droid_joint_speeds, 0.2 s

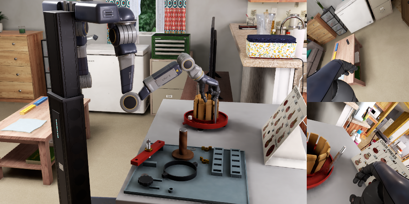R joints 98 19 -57 112 28 -78 -11, 399 -454 211, 11 -4 -99, 93 -34 12, 25, tips 15 27 124, 23 67 126, 6 67 126, -10 41 66, -22 39 59. L joints 45 9 17 134 0 -111 -1, 238 450 255, 0 -9 -100, -48 -87 8, 96, tips 15 12 123, 21 -106 124, 4 -106 125, -13 -107 122, -28 -104 102. Torso joints 699. Base. Camera -802 -1464 715, 61 72 -32, 76 -65 -1

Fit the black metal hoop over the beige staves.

[-0.35, -0.58, 0.57, 0.18, -0.82, 0.04, 0.18, 0.73, 0.000, 0.000, 0.000, 0.000, 0.000, 0.000, 0.000, 0.000, 0.000, 0.000, 0.000, 0.000, 0.000, 0.000, 0.000, 0.00, -0.02, 0.00, 0.00, 0.01, 0.02, 0.00, 0.00, 0.000, 0.000, 0.000, 0.000, 0.000, 0.000, 0.000, 0.000, 0.000, 0.000, 0.000, 0.000, 0.000, 0.000, 0.000, 0.004, 0.000, 0.000, 0.00]
